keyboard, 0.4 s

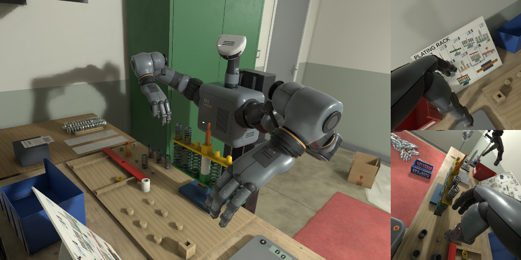R -111 338 935, 9 99 6, 52 0 -85, 49, tips 17 14 124, 27 79 124, 6 79 125, -13 40 66. L 99 312 426, -16 97 20, 80 0 60, 96, tips 17 13 122, 29 -106 123, 6 -107 125, -18 -107 121. Camera 1486, 2 38 93, 100 -6 0

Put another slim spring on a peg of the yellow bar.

R> d7 f85 w9 i1 q12 l2
